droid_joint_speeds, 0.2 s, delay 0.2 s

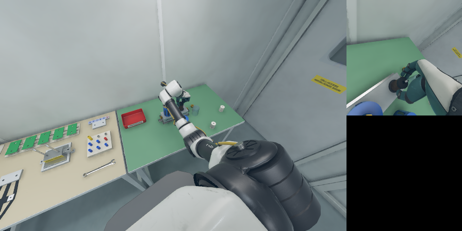R joints 29 14 77 -21 -91 66, 524 -434 117, 1 1 -100, 28 -96 -1, 39, tips 15 19 124, 24 73 125, 7 73 125, -10 41 66, -22 39 59. Torso joints 453. Base. Head -34 50. Camera 55 -47 701, 53 -36 -77, -56 -83 0

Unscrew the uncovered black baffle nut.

[0.58, -0.03, -1.00, 0.05, -0.39, 1.27, 0.71, 0.001, 0.010, 0.000, 0.000, 0.003, 0.001, 0.000, 0.020, 0.002, 0.000, 0.000, 0.000, 0.000, 0.000, 0.000, 0.000, 0.000, 0.000, 0.00, 0.00, 0.00]
